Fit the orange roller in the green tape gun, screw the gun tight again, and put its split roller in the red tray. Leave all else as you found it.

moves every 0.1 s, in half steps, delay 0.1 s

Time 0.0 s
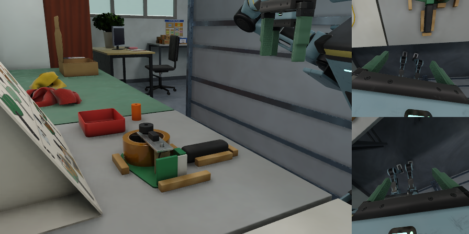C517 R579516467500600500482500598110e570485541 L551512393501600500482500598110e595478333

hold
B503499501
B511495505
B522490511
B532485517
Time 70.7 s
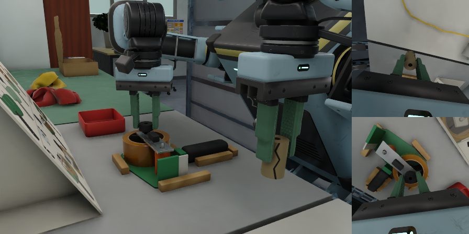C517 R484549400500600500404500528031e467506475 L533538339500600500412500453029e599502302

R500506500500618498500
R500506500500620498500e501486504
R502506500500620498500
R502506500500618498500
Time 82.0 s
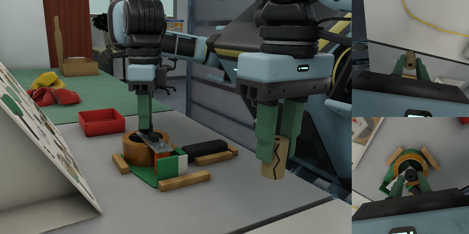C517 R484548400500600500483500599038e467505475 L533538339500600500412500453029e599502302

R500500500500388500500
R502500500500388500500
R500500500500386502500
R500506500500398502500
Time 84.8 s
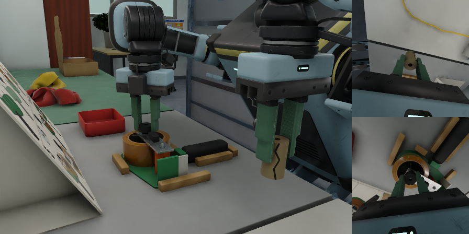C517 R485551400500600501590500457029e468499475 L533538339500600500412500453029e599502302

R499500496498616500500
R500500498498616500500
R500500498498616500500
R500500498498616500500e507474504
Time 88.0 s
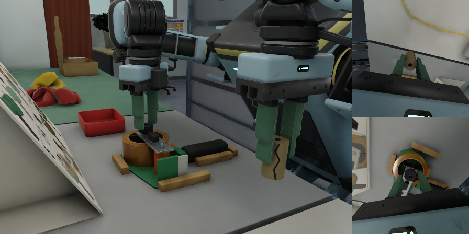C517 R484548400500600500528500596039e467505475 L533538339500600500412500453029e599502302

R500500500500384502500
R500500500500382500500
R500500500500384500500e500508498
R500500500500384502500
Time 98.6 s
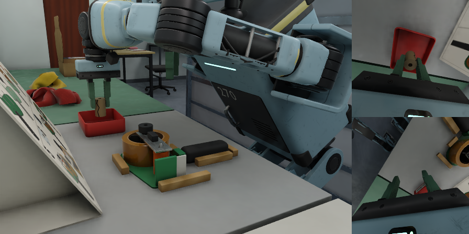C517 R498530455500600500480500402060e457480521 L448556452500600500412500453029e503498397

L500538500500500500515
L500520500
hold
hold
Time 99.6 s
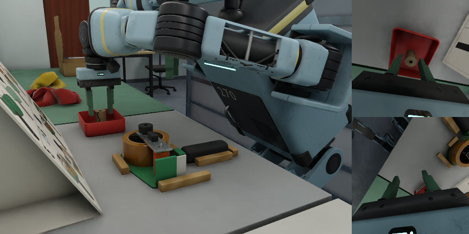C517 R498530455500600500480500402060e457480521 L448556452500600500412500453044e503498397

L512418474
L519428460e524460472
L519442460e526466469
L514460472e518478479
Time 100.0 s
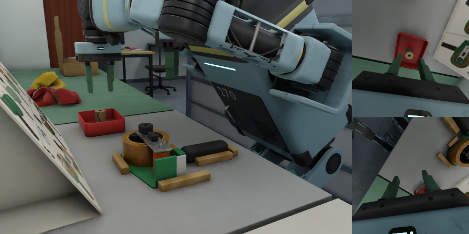C517 R498530455500600500480500402060e457480521 L451537446499600500412499453044e509488392

L507480484
hold
hold
L500500502
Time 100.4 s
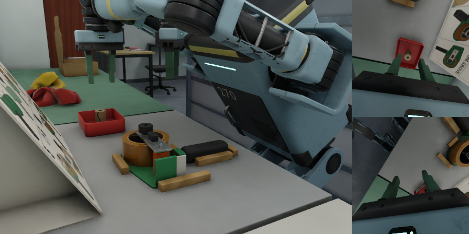C517 R498530455500600500480500402060e457480521 L452533443500600500412500453044e510487391

hold
hold
hold
hold
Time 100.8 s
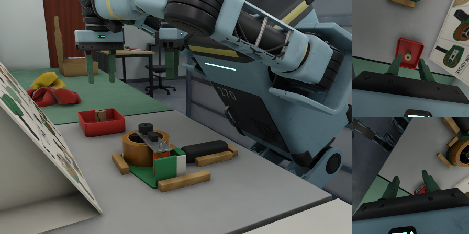C517 R498530455500600500480500402060e457480521 L452533443500600500412500453044e510487391

hold
hold
hold
hold
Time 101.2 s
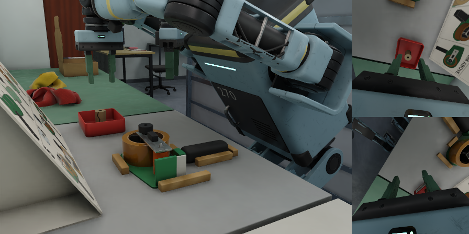C517 R498530455500600500480500402060e457480521 L452533443500600500412500453044e510487391

done
